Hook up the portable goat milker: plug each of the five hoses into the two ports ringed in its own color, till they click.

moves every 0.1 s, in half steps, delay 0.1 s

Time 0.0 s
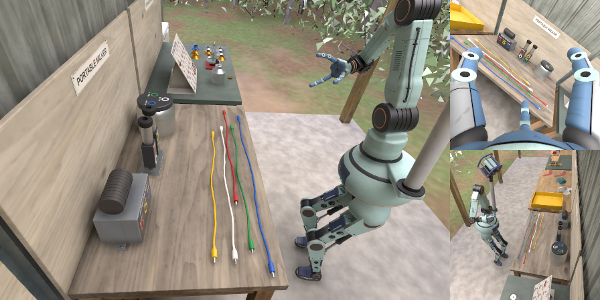C539 R617604516412510454454500589142t500418647i571541647m429541647e667531488

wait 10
B504499500
B513495500
B526491500
B538487500
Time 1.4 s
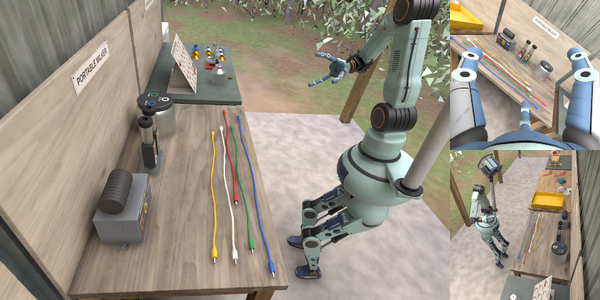C539 R615603517412510454454500589142t500418647i571541647m429541647e665531489

B548483500
B554481500
B557480500
B558480500
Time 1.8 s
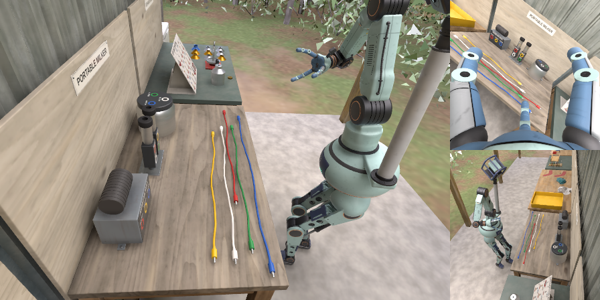C539 R595604529412510454454500589142t500418647i571541647m429541647e647531500

B554481500
B548483500
B539486500
B528490500
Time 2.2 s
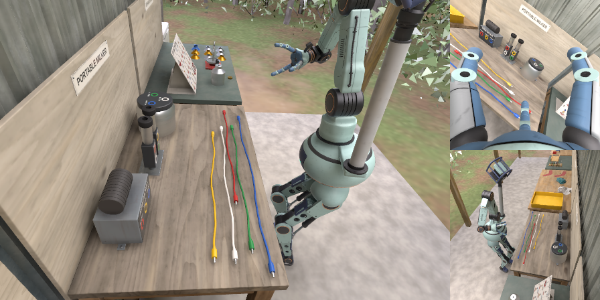C539 R573604542412510454454500589142t500418647i571541647m429541647e626531513

B515495500
hold
hold
hold
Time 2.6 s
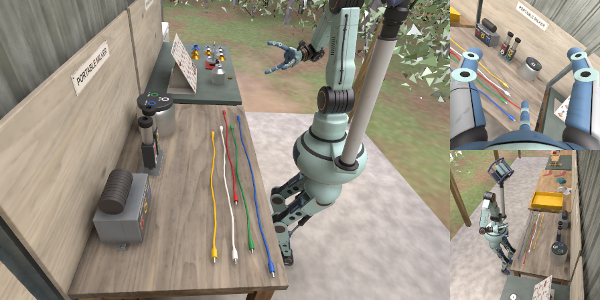C539 R568604545412510454454500589142t500418647i571541647m429541647e618531517

hold
hold
hold
hold
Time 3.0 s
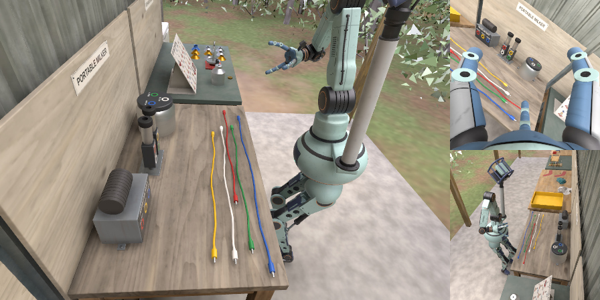C539 R568604544412510454454500589142t500418647i571541647m429541647e618531517

R495502474t500504500i496498500m504498500
R485506446t500512500i490494500m510494500
R472514423495492495500i490494500m510494500
R461522411491484490500t500510499i491495499m509495499
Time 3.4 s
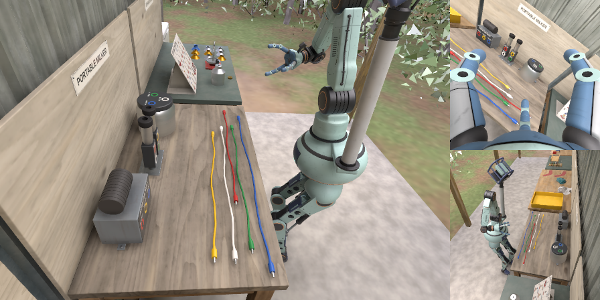C539 R566605537412510454454501589131t500426647i564537647m436537647e618530513

R449528406486476481500t500507500i491495500m509495500
R442532404482470472500t500505500i490495500m510495500
R441534400482468464500t500505500i490494500m510494500
R444536397483470461500t500506500i490494500m510494500
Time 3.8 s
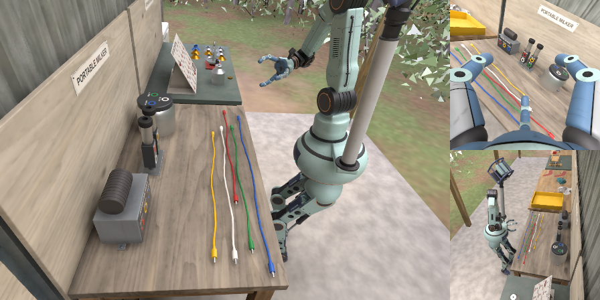C539 R556611515424518437440519577108t500435647i553531647m447531647e614529507

R456536394485472461500t500508500i490494500m510494500
R468536391487474460500t500508500i490494500m510494500
R477536386491476459500t500508500i490494500m510494500
R482536384495476458500t500508500i490494500m510494500
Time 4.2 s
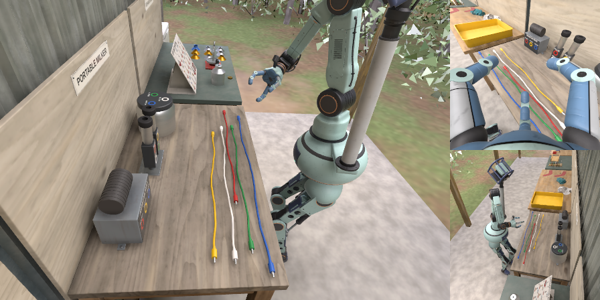C539 R548620491447530421435545561084t500444647i541524647m459524647e611529502

R487536385496476457500t500509500i489494500m511494500
R489538385498478457500t500511500i489494500m511494500
R493540386503482458500t500512500i489494500m511494500
R495540385505484459500t500512500i489494500m511494500
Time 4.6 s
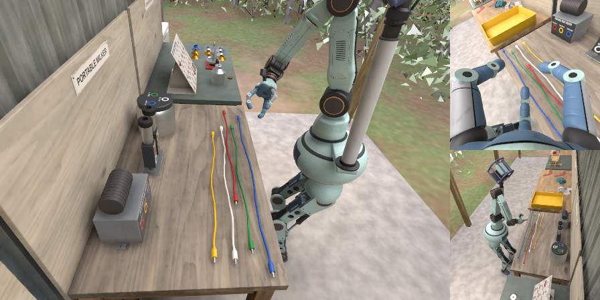C539 R546627469469540414442564551061t500454647i530518647m470517647e607530498

R492542382508486460500t500512500i495497500m505497500
R486544381513488463500t500512500i495497500m505497500
R480542383514492467500t500512500
R475542380515496471500t500502499i495497498m505497498
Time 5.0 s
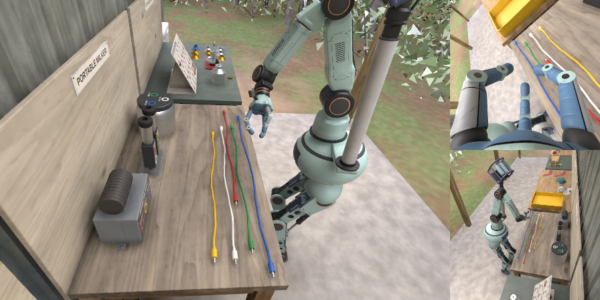C539 R545638440495553416459576550035t500471647i521512647m479512647e599532494

R473542381516502475500t500504498i491495496m509495496
R471542381516506477500t500502499i498498499m502498499
R471542381515510479500t500507499i495497498m505497498
R471542381514512482500t500510498i492495497m508495497
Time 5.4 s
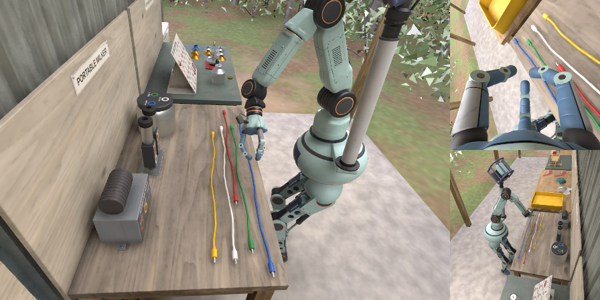C539 R540647415505563423474576560023t500476645i515508645m485508645e587537483

R474548383514516484500t500510497i490494495m510494495
R475552389512516484500t500498502i506504503m494504503
R481558403509510489500
R487560425504506493500
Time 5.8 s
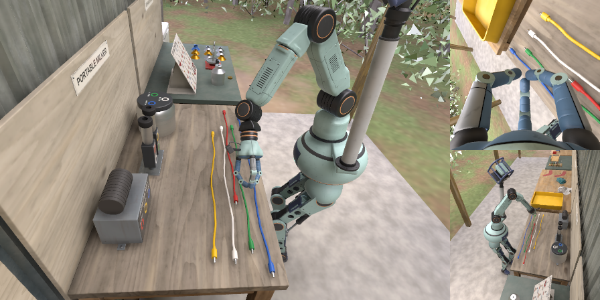C539 R535658390507570429490571569013t500483645i511506644m489506644e577546468

R492554448501504496500
R498546469
R500528484
R498512494
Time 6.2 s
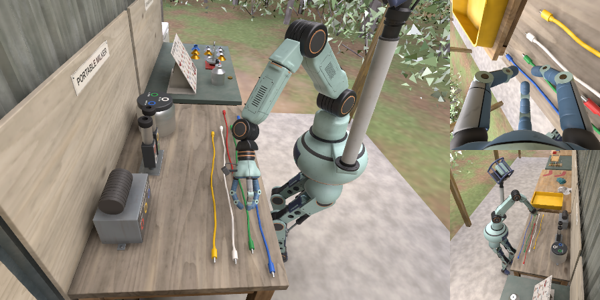C539 R535669380508571430493570571026t500479647i518511647m482511647e571555458

hold
hold
hold
R507520488
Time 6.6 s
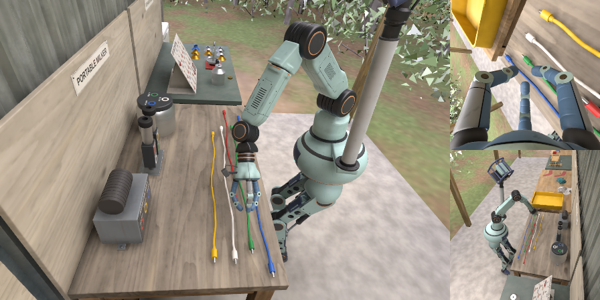C539 R534670380507571430493571571026t500479647i518511647m482511647e570556457

R514542475
R517552470
R517550470500502500500
R517548472
